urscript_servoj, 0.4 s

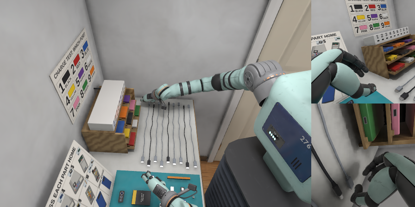R joints -3 48 1 82 23 -56 31, 378 -627 25, -13 -51 -85, 97 -25 0, 13, tips 14 22 91, 14 58 92, 5 37 62. L joints 45 28 -66 92 12 -14 80, 450 -99 142, 3 -72 -69, -78 42 -47, 26, tips 13 -20 104, 18 -58 105, 4 -58 105. Torso joints 320. Base. Camera 505 225 875, -14 -69 -71, -98 19 0
servoj([-0.0483, 0.8381, 0.0094, 1.4262, 0.3976, -0.9849, 0.5323]) # right
rq_move(215) # right
set_thumb([0.014, 0.022, 0.091]) # right
set_index([0.014, 0.058, 0.092]) # right
set_middle([0.005, 0.037, 0.062]) # right
servoj([0.7772, 0.4914, -1.1567, 1.6093, 0.2178, -0.2478, 1.3935]) # left
rq_move(174) # left
set_thumb([0.013, -0.020, 0.104]) # left
set_index([0.018, -0.058, 0.105]) # left
set_middle([0.004, -0.058, 0.105]) # left
set_torso([0.320])
set_base([0.000, 0.000, 0.0000])

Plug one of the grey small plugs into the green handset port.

rq_move(81) # right
set_thumb([0.015, -0.008, 0.104]) # right
set_index([0.013, 0.087, 0.105]) # right
set_middle([0.004, 0.037, 0.062]) # right
rq_move(172) # left
set_index([0.018, -0.059, 0.105]) # left
set_base([0.000, 0.000, -0.0003])
